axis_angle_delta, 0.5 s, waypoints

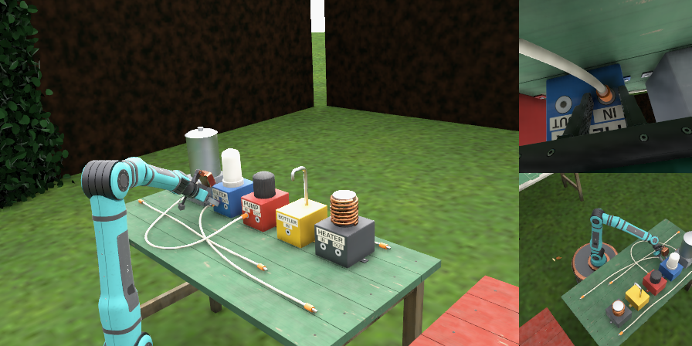R 749 216 59, 74 -13 -66, 17 98 0, 38. Camera -645 -1195 882, 73 59 -33, 61 -79 -7

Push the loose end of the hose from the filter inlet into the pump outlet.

position: -2.8 -2.4 2.0; rotation: -0.05 0.05 -1.00 2.0; gripper: 4.0
